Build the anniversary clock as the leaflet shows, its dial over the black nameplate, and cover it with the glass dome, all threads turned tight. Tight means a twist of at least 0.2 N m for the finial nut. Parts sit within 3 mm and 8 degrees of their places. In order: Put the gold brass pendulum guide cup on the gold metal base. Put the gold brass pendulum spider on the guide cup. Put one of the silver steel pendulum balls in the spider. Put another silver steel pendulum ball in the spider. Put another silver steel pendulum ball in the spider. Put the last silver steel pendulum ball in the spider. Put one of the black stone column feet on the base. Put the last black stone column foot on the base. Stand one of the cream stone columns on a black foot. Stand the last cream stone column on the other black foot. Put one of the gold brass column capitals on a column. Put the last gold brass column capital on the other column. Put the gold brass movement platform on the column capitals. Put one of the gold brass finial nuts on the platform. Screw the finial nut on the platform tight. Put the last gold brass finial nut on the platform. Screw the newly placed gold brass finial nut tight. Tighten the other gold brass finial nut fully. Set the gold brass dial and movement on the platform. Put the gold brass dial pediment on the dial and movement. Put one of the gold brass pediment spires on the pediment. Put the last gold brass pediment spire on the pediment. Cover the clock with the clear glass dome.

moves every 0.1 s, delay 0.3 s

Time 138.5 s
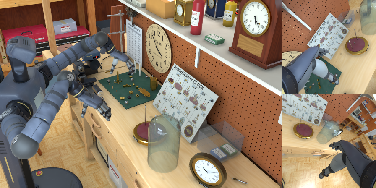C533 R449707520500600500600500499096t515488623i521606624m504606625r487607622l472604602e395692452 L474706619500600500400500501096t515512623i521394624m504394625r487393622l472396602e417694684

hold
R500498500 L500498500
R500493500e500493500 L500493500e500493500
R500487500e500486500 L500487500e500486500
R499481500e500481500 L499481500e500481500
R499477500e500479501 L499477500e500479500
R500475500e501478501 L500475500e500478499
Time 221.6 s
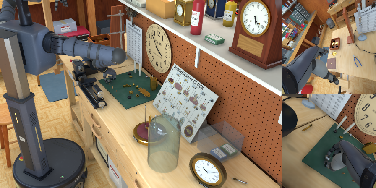C533 R444776716491599511578500562013t515528624i515567625m506543574r490540566l479539559e468689636 L355668798500600500452500412096t515512623i521394624m504394625r487393622l472396602e270656778

Rt500502499i500497499
Rt500508498i501492498m500500498r500500498l500500498
Rt501514496i502488496m500500497r500500497l501500497
Rt501514496i502488496m500500497
R500497500t501514496i502487496m500500497r500500497l501501497
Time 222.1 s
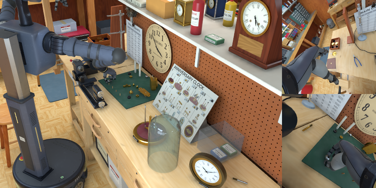C533 R444776716491599511578500562010t515528624i515564625m506543574r490540566l479539559e468689636 L355668798500600500452500412096t515512623i521394624m504394625r487393622l472396602e270656778

R500494500m500500497r500500497
R500490500m500500497l500500498
R500487500t502514496m500500497r500500497l500500498
R500485500
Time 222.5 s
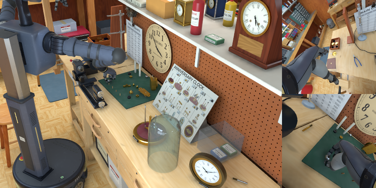C533 R444776716491599511578500562008t515530624i515563625m506543570r490540562l479540556e468689636 L355668798500600500452500412096t515512623i521394624m504394625r487393622l472396602e270656778

R500487500m500500497r500501497l500501498
R500493500
R500497500m500500497l500501498
R500499500
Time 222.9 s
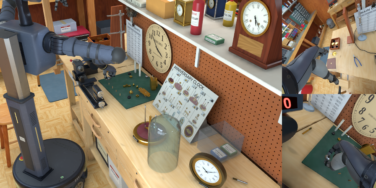C533 R444770717491599511578500562008t515530624i515563625m506544567r490540559l479540553e468687634 L355668798500600500452500412096t515512623i521394624m504394625r487393622l472396602e270656778

Rm500501498r499501499l500501499
R500499500
R500494500
R500488500r500502499
R502485498500501500500
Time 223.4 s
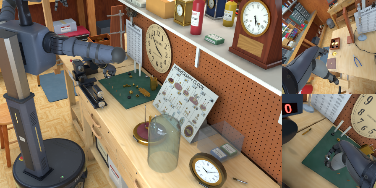C533 R444769717491599511578500562008t515530624i515563625m506544564r490541557l478541551e467687633 L355668798500600500452500412096t515512623i521394624m504394625r487393622l472396602e270656778

R504485496
R509488492500503500500
R514491487500505500500
R523491479500508500500
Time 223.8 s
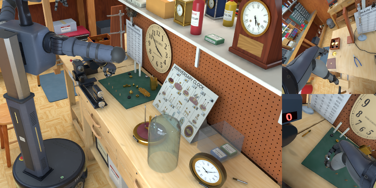C533 R444764716491599511579500562008t515530624i515563625m506545563r490543556l478542551e467685631 L355668798500600500452500412096t515512623i521394624m504394625r487393622l472396602e270656778

R531488471500510500500
R534486466500512500500
R535485464500513500500
R535485463499513501500e477493459
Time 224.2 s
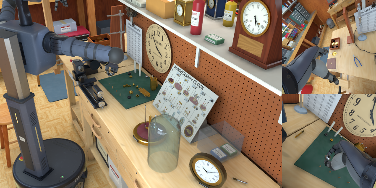C533 R451760710492599512583500556008t515530624i515563625m506545563r490543556l478542551e465682622 L355668798500600500452500412096t515512623i521394624m504394625r487393622l472396602e270656778

R534485462499513501500e475497460 Le501500500
R532486461500514500500e474498464
R531486460500514500500e475498468
R531486458500513500500
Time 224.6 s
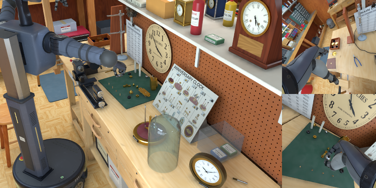C533 R466753695494599513592501539008t515530624i515563625m506545563r490543556l478542551e457678603 L355668798500600500452500412096t515512623i521394624m504394625r487393622l472396602e270656778

R530486458500513500500
R528487457499514500500
R526487456499514500500
R525487455500514500500e477498483
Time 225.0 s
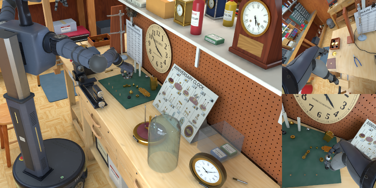C533 R480747677496599514598501519008t515530624i515563625m506545563r490543556l478542551e445677588 L355668798500600500452500412096t515512623i521394624m504394625r487393622l472396602e270656778

R524487454500514500500e477501484
R522487454500514500500
R520488453500515500500
R518488452500515500500
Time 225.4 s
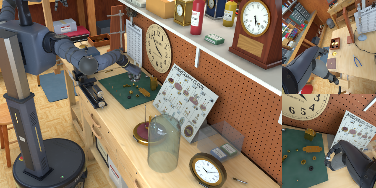C533 R494741655499599515600502495008t515530624i515563625m506545563r490543556l478542551e431676577 L355668798500600500452500412096t515512623i521394624m504394625r487393622l472396602e270656778

R517489451500514501500e483499491
R516489450499514501500e483500491
R514489450499514500500 Le499498499
R511490450500514500500
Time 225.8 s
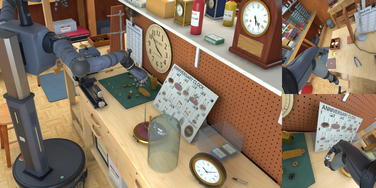C533 R502736636501599515597502475008t515530624i515563625m506545563r490543556l478542551e425675573 L355668798500600500452500412096t515512623i521394624m504394625r487393622l472396602e270656778

R510490449500514500500
R508491448499514500500e488501495
R506491448499514500500
R505492449500513500500
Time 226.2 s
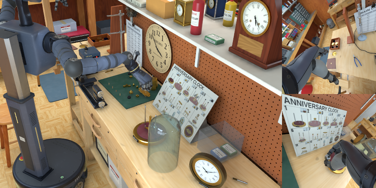C533 R508731614503599515589504455008t515530624i515563625m506545563r490543556l478542551e418674570 L355668798500600500452500412096t515512623i521394624m504394625r487393622l472396602e270655778

R503493452500512500500
R501494463500510500500
R500496473500507500500
R500500477499505500500
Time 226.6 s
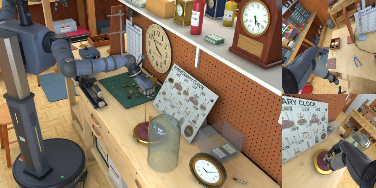C533 R511728591506599513578504438008t515530624i515563625m506545563r490543556l478542551e414673569 L355668798500600500452500412096t515512623i521394624m504394625r487393622l472396602e270655778

R500506478499505500500
R499521479500506500500
R500535480500506500500
R500546486
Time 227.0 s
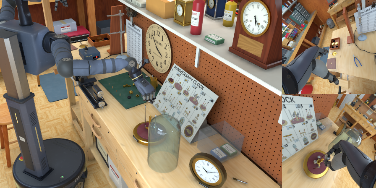C533 R511726577507599513570504429008t515530624i515563625m506545563r490543556l478542551e412673568 L355668798500600500452500412096t515512623i521394624m504394625r487393622l472396602e270655778

R500550494e505521502
R500545498e504521502
R500537500500501499500
R499527500
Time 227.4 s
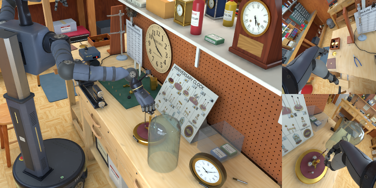C533 R511743568508599512565504424008t515530624i515563625m506545563r490543556l478542551e413680568 L355668798500600500452500412096t515512623i521394624m504394625r487393622l472396602e270655778

R499519500
R500510500
R500503500
hold
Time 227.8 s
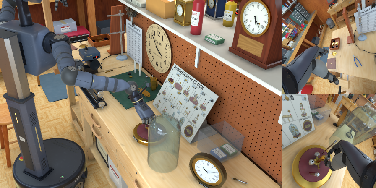C533 R511759568508599512564504423008t515530624i515563625m506545563r490543556l478542551e415685569 L355668798500600500452500412096t515512623i521394624m504394625r487393622l472396602e270656778

hold
hold
hold
R500500500
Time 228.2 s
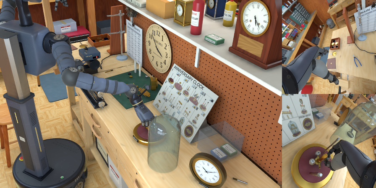C533 R511760568509599512564504424008t515530624i515563625m506545563r490543556l478542551e415686569 L355668798500600500452500412096t515512623i521394624m504394625r487393622l472396602e270656778

R500501500500500501500
R501502499
R500503499
R500503500
R500502500
R500502500
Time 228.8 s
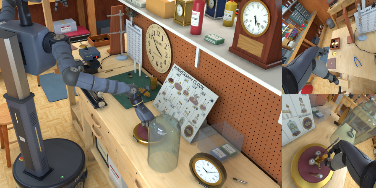C533 R512761568508599512564504423008t515530624i515563625m506545563r490543556l478542551e416686570 L355668798500600500452500412096t515512623i521394624m504394625r487393622l472396602e270656778

R499503500
hold
hold
R500500500
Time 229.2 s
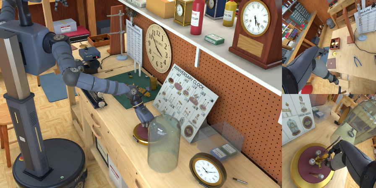C533 R512762568508599512564504424008t515530624i515563625m506545563r490543556l478542551e416686570 L355668798500600500452500412096t515512623i521394624m504394625r487393622l472396602e270656778

hold
hold
R500503500
R500506500
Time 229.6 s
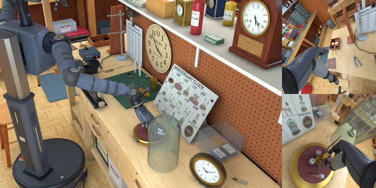C533 R511763568508599512564504423008t515530624i515563625m506545563r490543556l478542551e416687570 L355668798500600500452500412096t515512623i521394624m504394625r487393622l472396602e270656778

R500508500
R500507500
R500504500
hold
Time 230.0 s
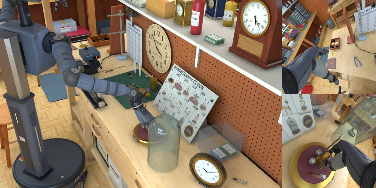C533 R511765568508599512564504423008t515530624i515563625m506545563r490543556l478542551e416688570 L355668798500600500452500412096t515512623i521394624m504394625r487393622l472396602e270656778

hold
Rt500510497i501490497
Rt500503499i500497499
Rt500499500i500501500
Rt500498500i500502500
Rt500497500i500503500
Rt500497500i500503500
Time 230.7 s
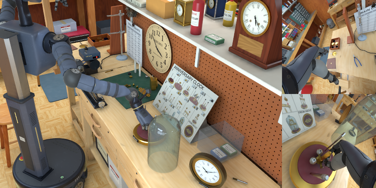C533 R512766568508599512564504423010t515529624i515564625m506545563r490543556l478542551e417688570 L355668798500600500452500412096t515512623i521394624m504394625r487393622l472396602e270656778

hold
Rm500499504r500499502l500499501
Rt500499500i500501500m500500506r500498506l501498505
Ri500501500m500500506r500498504l500499503
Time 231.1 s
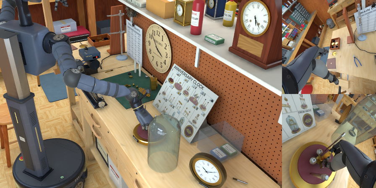C533 R512766568508599512564504423015t515526624i515567625m506545563r490543556l478542551e417688570 L355668798500600500452500412096t515512623i521394624m504394625r487393622l472396602e270656778

Rt500499500m500500504r500497504l501499506
Rm500500502r500498504
R500499500m500500502l501499504
R500492500m500500502
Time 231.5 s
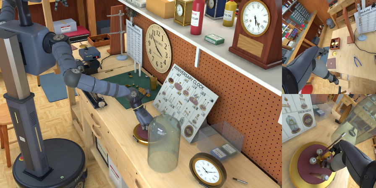C533 R512766568508599512564504423016t515525624i515569625m506544569r490541560l478540555e417688570 L355668798500600500452500412096t515512623i521394624m504394625r487393622l472396602e270656778

R499483500m500500502r500500502
R499473500m500500502l500500501
R500465500m500500502r500501501
R500456501m500500502r500501501
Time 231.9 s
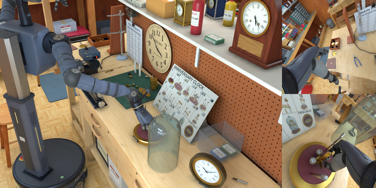C533 R512765568508599512564504423016t515525624i515569625m507544571r490539564l479539559e416688570 L355668798500600500452500412096t515512623i521394624m504394625r487393622l472396602e270656778

R500449503501499500500t500496500i500504500m500500502e491482496
R500449509e493484498 Le500499500
R499454515500499500500i500503500
R500469520500498500500
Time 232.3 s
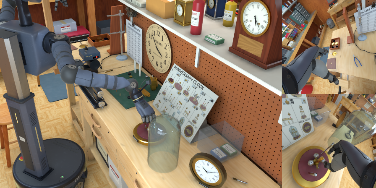C533 R512750568508599512564504423016t515525624i515569625m507544573r490540566l479539560e414681569 L355668798500600500452500412096t515512623i521394624m504394625r487393622l472396602e270656778

R500485523501498500500
R500496523501498499500
R500501524500498499500
R500503534500497500500
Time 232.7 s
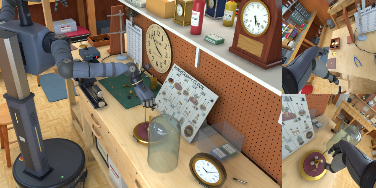C533 R511730575508599513566504425022t515521624i515573625m507544574r490540566l479539560e412674568 L354668798500600500452500412096t515512623i521394624m504394625r487393622l472396602e270656778

R500504545501496499500
R500505551501495499500
R499505554501495499500e518506507
R499505554501495499500
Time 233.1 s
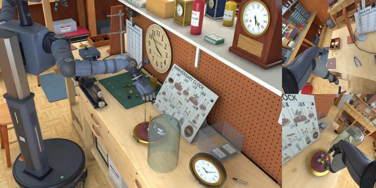C533 R511730586508599513569504427022t515521624i515573625m507544574r490540566l479539560e414673569 L355668797500600500452500412096t515512623i521394624m504394625r487393622l472396602e270656778

R500506553501495499500
R499507553501495499500
R499506554501495499500
R500507554501496499500
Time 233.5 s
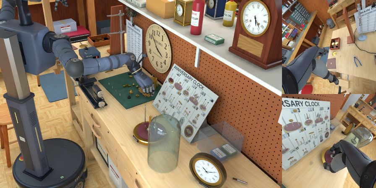C533 R511732610509598515574503433022t515521624i515573625m507544574r490540566l479539560e422675572 L355668798500600500452500412096t515512623i521394624m504394625r487393622l472396602e270655778

R500508553501496499500e530507521
R499508553501495499500
R499507553501495499500
R499508553501495499500
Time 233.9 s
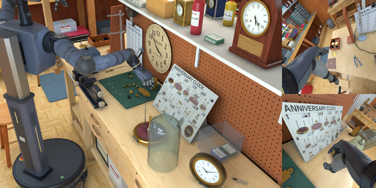C533 R511735634510598517578503438022t515521624i515573625m507544574r490540566l479539560e435675579 L355668798500600500452500412096t515512623i521394624m504394625r487393622l472396602e270655778

R499509553501495499500
R499510553501495499500
R500510553501495499500
R500510553501496499500
